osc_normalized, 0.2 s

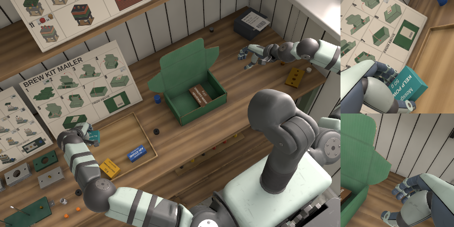R 518 -290 1029, 23 47 -85, 97 -20 15, 35, tips 12 16 104, 18 63 106, 4 63 105, -10 63 102. L 637 381 947, 1 0 -100, -89 45 -1, 45, tips 13 -10 104, 18 -68 105, 3 -68 105, -11 -68 102. Base. Camera -81 284 2030, 49 -18 -85, -53 -84 -13

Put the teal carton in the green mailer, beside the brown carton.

[0.000, 0.000, 0.000, 0.000, 0.000, 0.000, 0.14, 0.000, 0.000, 0.000, 0.000, 0.000, 0.000, 0.000, 0.000, 0.000, 0.000, 0.000, 0.000, -0.039, -0.151, 0.130, -0.001, -0.003, -0.150, 0.25, 0.008, -0.059, -0.020, 0.000, 0.027, -0.007, 0.000, 0.013, 0.000, 0.005, 0.012, -0.004, 0.000, 0.000, 0.000]
